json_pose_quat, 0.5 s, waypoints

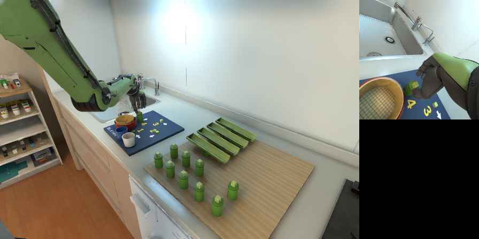R 642 -173 94, 8 0 -100, 100 -4 8, 37, tips 15 21 124, 21 73 126, 4 73 125, -12 73 122. Base. Camera -266 -493 532, 87 9 -48, 9 -100 -3
{"arm": {"position": [0.642, -0.173, 0.094], "rotation": [0.029, 0.720, 0.692, 0.028], "gripper": 0.037, "thumb": [0.015, 0.021, 0.124], "index": [0.021, 0.073, 0.126], "middle": [0.004, 0.073, 0.125], "ring": [-0.012, 0.073, 0.122]}, "base": [0.000, 0.000, 0.000]}

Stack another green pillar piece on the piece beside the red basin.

{"arm": {"position": [0.513, -0.263, 0.177], "rotation": [0.016, 0.826, 0.562, 0.036], "gripper": 0.048, "thumb": [0.015, 0.015, 0.124], "index": [0.021, 0.078, 0.126], "middle": [0.004, 0.079, 0.125], "ring": [-0.012, 0.079, 0.122]}}
